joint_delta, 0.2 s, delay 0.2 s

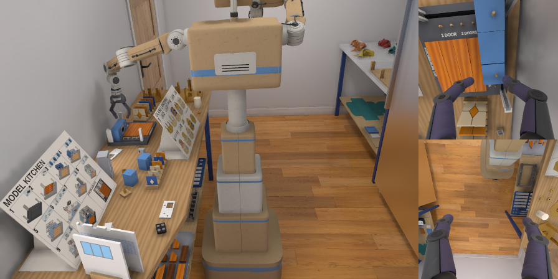R joints 115 10 -101 90 -84 25 79, 390 -119 398, 0 0 -100, 0 100 0, 126, tips 0 -74 146, 0 74 147. L joints -5 76 -15 49 -66 2 -41, 162 704 116, 0 0 -100, 4 100 0, 53, tips 0 35 146, 0 -34 146. Torso joints 752. Base. Camera -1652 -19 959, 87 10 -49, 7 -100 -7

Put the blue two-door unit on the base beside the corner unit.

R500499500500500500500500 L111557771758578503594508t500504500i500496500 B500500500
